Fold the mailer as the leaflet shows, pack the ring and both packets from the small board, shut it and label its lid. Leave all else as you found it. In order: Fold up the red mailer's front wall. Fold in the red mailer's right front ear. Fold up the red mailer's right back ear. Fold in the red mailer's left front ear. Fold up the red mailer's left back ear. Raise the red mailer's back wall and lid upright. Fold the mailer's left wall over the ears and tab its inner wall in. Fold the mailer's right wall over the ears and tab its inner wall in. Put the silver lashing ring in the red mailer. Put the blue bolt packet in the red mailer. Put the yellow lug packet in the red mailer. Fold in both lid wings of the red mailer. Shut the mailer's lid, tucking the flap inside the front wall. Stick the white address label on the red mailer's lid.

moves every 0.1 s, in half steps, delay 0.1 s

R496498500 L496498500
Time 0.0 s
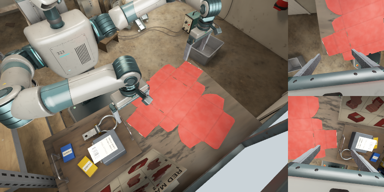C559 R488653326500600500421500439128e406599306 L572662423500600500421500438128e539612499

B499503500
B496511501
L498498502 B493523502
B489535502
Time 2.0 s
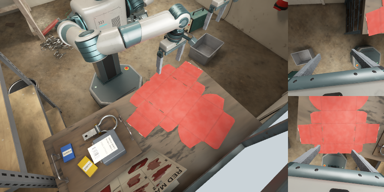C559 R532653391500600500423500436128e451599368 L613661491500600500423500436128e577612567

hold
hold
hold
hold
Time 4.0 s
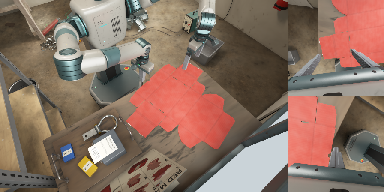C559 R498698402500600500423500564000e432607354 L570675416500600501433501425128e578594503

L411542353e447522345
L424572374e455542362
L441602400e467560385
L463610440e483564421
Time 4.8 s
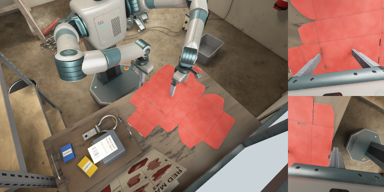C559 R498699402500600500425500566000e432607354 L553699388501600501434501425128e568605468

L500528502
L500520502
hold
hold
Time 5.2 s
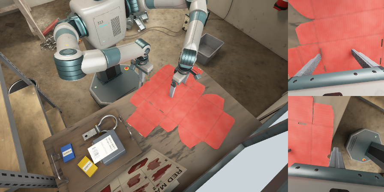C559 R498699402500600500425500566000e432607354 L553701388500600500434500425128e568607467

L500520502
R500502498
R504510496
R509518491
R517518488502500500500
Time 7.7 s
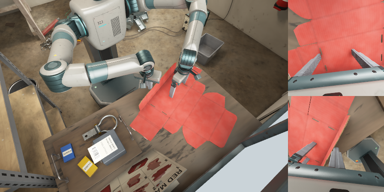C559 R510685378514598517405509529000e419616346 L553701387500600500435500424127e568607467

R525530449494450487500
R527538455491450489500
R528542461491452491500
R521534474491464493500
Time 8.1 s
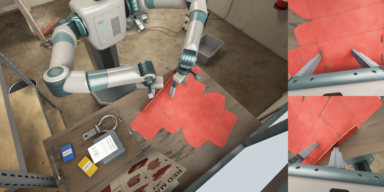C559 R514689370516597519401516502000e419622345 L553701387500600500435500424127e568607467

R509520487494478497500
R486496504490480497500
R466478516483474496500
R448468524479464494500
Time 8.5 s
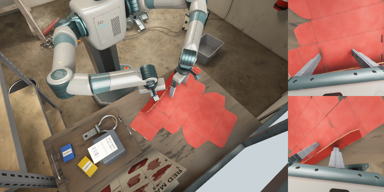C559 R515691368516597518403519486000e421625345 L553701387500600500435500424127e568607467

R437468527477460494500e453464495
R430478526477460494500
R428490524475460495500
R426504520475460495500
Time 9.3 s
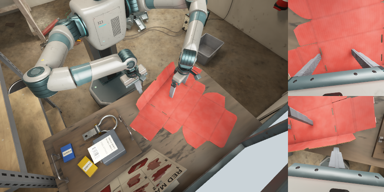C559 R495689374520598500420516442000e404619342 L553701387500600500435500424127e568607467

R479558470479462494500
R489544475485472496500
hold
R500508496
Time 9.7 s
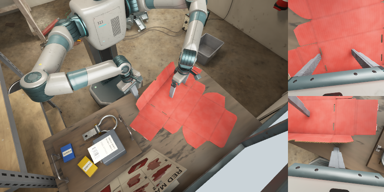C559 R491698370524597494434511426000e398624341 L553701387500600500435500424127e568607467

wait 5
R502498502
hold
hold
R509500473500496500500e498498500 L501526506
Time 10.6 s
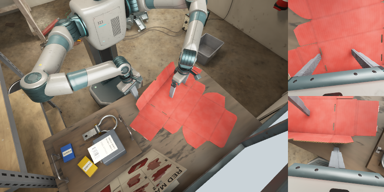C559 R491698370524597493435511425000e397625341 L553701387500600500435500424127e568607467

R516500446500492500500 L501530506
R521500421500488500500 L501532506
R527500415502488500500
R544500427510490497500
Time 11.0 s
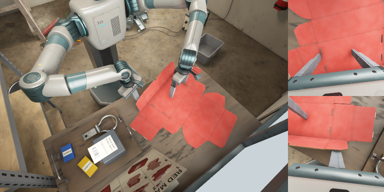C559 R493698362524597495438511422000e396625341 L553701387501600500435500424127e568607467

R566500444520494496500
R586500474527494503500
R597500501530494513500
R598502527526494519500
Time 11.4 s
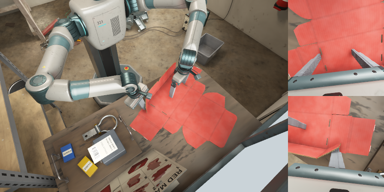C559 R503698353524597506442520421000e400629341 L553701387501600500435500424127e568607467

R590502548520494520500
R560502570e593496524
R529500581e548488515
R505498568
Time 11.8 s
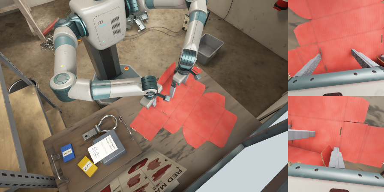C559 R516699361514597518442523422000e421630344 L553701387500600500435500424127e568607467

R500498534
R507494475498500502500
R520490421494500505500
R532490386491500507500
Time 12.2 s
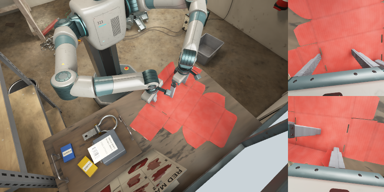C559 R517698365513598517442522422000e423628345 L553701387500600500435500424127e568607467

R543492375487502507519
R549498382487502506500
R555502395487502506540 L501532506
R557508411489500505534
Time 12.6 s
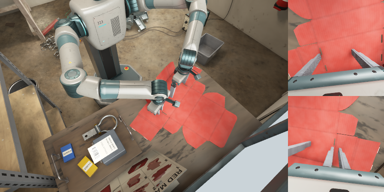C559 R523697346510599511441515421033e431628348 L553701387500600500435500424127e568607467

R560510423489500505540
R561514431489500505534
R557514437488500503500
R542510457
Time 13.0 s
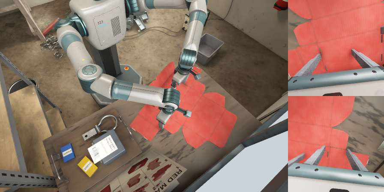C559 R533698333507600506440509420087e445630355 L553701387500600500435500424127e568607467

R523506475
hold
hold
hold
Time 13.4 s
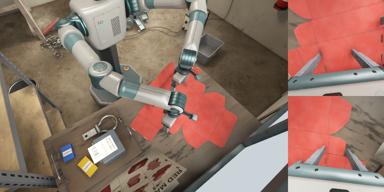C559 R537699329506600504440507420087e454632360 L553701387500600500435500424127e568607467

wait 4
R498502500
hold
hold
hold
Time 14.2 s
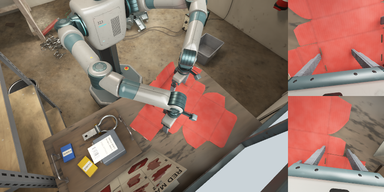C559 R536699329506600503440506420087e454632360 L553701387500600500435500424127e568607467

R500500500
hold
R502504502
R505510506
R507512511
R512510519
R512502519
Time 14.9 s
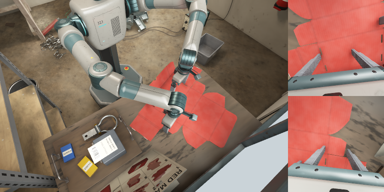C559 R537700330506600503440506420087e454632360 L553701387500600500435500424127e568607467

R512494517
R509482511502500498500
R509468513503500494500
R510458515505500489500
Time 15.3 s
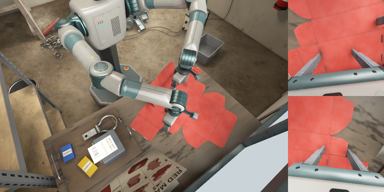C559 R538700331506600502440505420089e455632361 L553701387500600500435500424127e568607467

R514454519507500487500
R517454524507500487500
R521454528507500489500
R524460534505500491500
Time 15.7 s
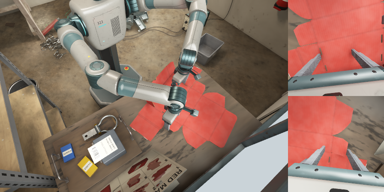C559 R539693332511599504440509420089e452629359 L553701387500600500435500424127e568607467

R528468537503500494500
R536480548500500498500
R545496563496500500500
R554514574498500502473
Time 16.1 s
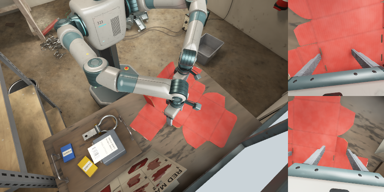C559 R542686336513599503440510421089e453625360 L553701387500600500435500424127e568607467

R559536582504498500500e548514535
R559564580511498495468
R547596565515500492500
R526592535513502493500
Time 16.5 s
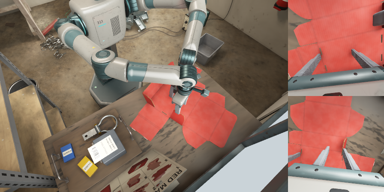C559 R551684348511599500441507420053e461623367 L553701387501600499435500424127e568607466

R517546522
R498510500499500490500
R472494467488500485500
R449486439478502480524
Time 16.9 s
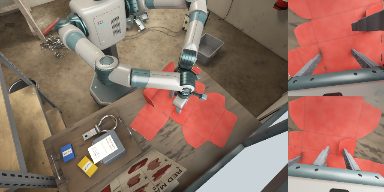C559 R554696352515599505441513421056e461629366 L553701387500600500435500424127e568607467

R434484427473502477500
R425486440473502477540
R417492463473502477500
R411502492473502477519
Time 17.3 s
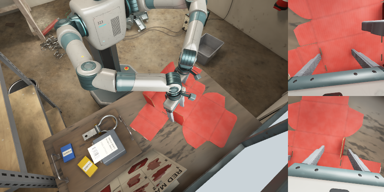C559 R545694342526596492441509420109e443625354 L553701387500600500435500424127e568607467

R410510522471502477500
R410516544471502477500
R414520558471502477500
R429526552478502482500
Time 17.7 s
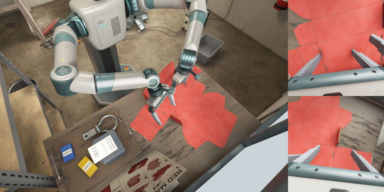C559 R531694343538589476441503420128e422622346 L553701387500600500435500424127e568607467

R456534535487500489500
R480538516 L501516506
R494538505 L501488506
R498528502500500500500 L502456518500500500496
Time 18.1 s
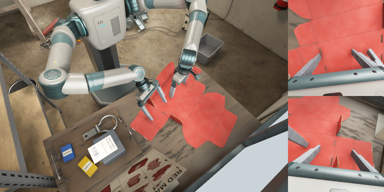C559 R521699349545583467440500420128e414624343 L553701387500600500435500424127e568607467

R498528502 L506422540496500498500e509450549
L510396555492498497465
L509396565491498495500
L502404570494498497464
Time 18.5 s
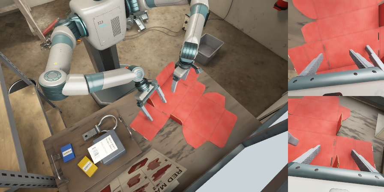C559 R521699349546582466440500420128e413625343 L553692392501600498435499424094e569601473

L490416576494498497500
L475430581494496497464e507446586
L457446587494496497500e503448584
L443460589494496497472e499452579
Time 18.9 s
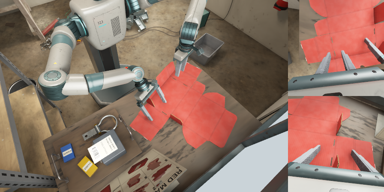C559 R521699349546582466440500420128e413625343 L553677404504600493436497423028e572592488

L432472592494498497500e498460575
L426478593494498497500e496462571
L422480597492496497500e494466569
L431502588492496497500e496476555
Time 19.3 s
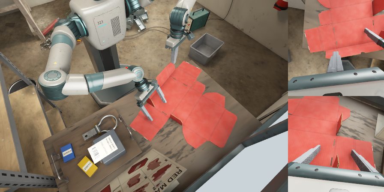C559 R521699349546582466440500420128e413625343 L543671418506599489437495422000e571584501

L449540568492496497500e503496530
L476580535492496497500e512520497
L502608502492496497500e521542470
L522620479492496497500e525558455
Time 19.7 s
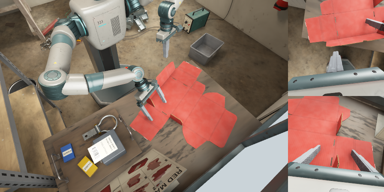C559 R521699349547582466440500420128e413625343 L534675430509598484439493421000e571581508

L533624468492498497500e531574448
L529604471494498497500e532576458
L520566482
hold
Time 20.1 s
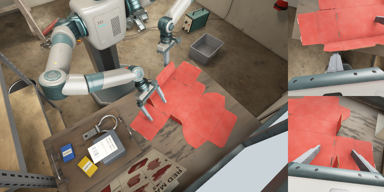C559 R521699349546582466440500420128e413625343 L538694426511597480440491420000e576591501

hold
hold
hold
R500530502 L532500502498500500500
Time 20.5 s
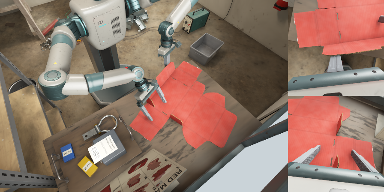C559 R521699349546582466440500420128e413625343 L539698425512597479440490420000e577595500

R500532502 L565500503e530538555
L583500485493500509500e542564572
L576502461492502519500
L553502430495504529500
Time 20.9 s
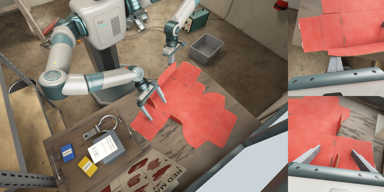C559 R521699349547582466440500420128e413625343 L548698424510597477441487421000e581599506

L528502410504506532500
L503502399509506531500
L481502401513506525500
L451502423508504517500e480510408
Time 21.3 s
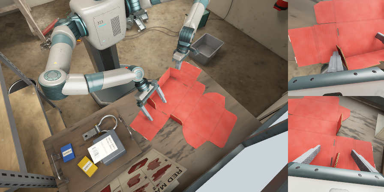C559 R521699349546582466440500420128e413625343 L552698411492598479441479422000e584608504

L428502448
L437500475
L469498489500500500500
L530494501504500498500
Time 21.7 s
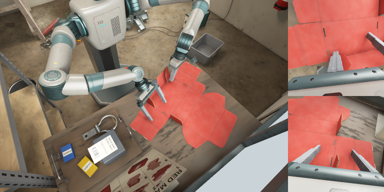C559 R521699349546582466440500420128e413625343 L543699403487598482441478422000e580608492

L585490505506500495500
L625488502509498493500
L640490495511500493515e504512502
L639496481511500493500e498514478
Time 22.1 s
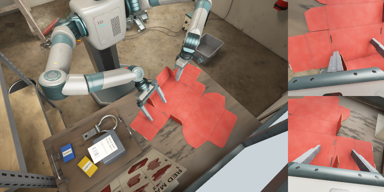C559 R521699349546582466440500420128e413625343 L556697403489598485441482421000e581609493

L629502468511500491540
L614508459509500491540
L601510453507500491540
L593514450507500493540
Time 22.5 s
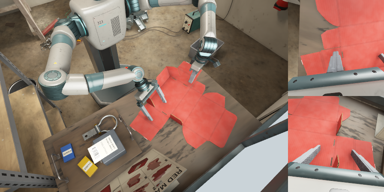C559 R521699349546582466440500420128e413625343 L576697398493599491440489421003e580612488

L585514450507500493540
L560510463505500493540e477520440
L534506478504500496528
hold
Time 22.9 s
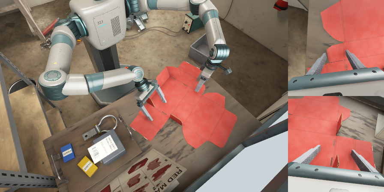C559 R521699349546582466440500420128e413625343 L588699391496600495440494420086e577617478

hold
hold
hold
L500506496
L497512492
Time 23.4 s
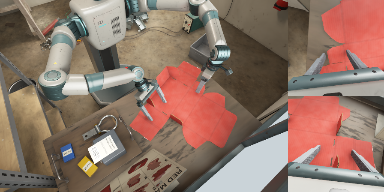C559 R521699349546582466440500420128e413625343 L589699391496600495440494420086e576617476

L490512485
L486508481
L488498483498498500500
L491488489
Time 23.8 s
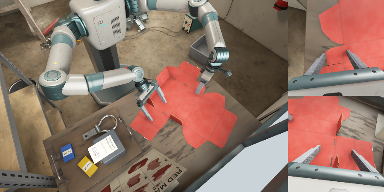C559 R521699349546582466440500420128e413625343 L588701389497600496440495420088e576618474

L491474489494500503500
R500532502 L489460487492500505500
L486454483
L484452480491500507500
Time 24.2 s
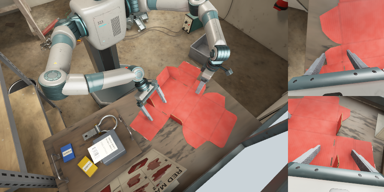C559 R521699349546582466440500420128e413625343 L588697388496600494441493420088e576617475

L479454474491500507500
L477458470491500507500e493488493
L472464467e488488479
L467472459498502502500e476488466
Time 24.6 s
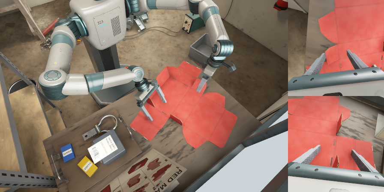C559 R521699349546582466440500420128e413625343 L586689386494599491441489420088e575614475

L460490448502502500500e466496445
L451506435504500498474
L444526426
L441548422496500502467
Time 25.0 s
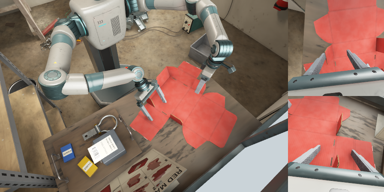C559 R521699349547581465440500420128e413625343 L581683379497600494441493420075e570611467

L448582431491502509500
L464594452489500509500
L481572472489500509500
L491524487492500505505
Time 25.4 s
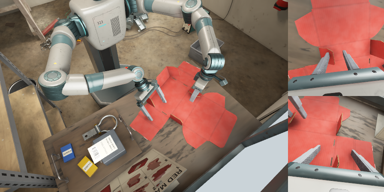C559 R521699349546582466440500420128e413625343 L573694368494599492441489420056e564617457

L505488508498500500500
L519468526504500496529e504474514
L531464541508500495500
L533474547510500495466
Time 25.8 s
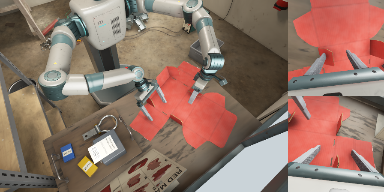C559 R521699349547582466440500420128e413625343 L574693369494599491441489420086e566618459

L534494549514500500500
L534504549519500506460
L534512551523500510460
L531514547525502511460
